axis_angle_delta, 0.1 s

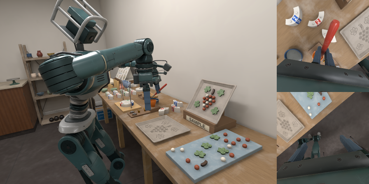R 364 -314 313, 0 0 -100, 0 -100 0, 110. L 476 312 168, 17 -11 -98, -48 -88 2, 13. Base. Camera 348 -926 528, -2 96 -27, 100 0 -8

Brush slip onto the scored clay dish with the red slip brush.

right position: 0.0 0.0 0.0
left position: -0.4 -5.7 -0.7; rotation: 0.13 0.25 0.96 7.3; gripper: 0.0
base: 0.0 0.0 0.0
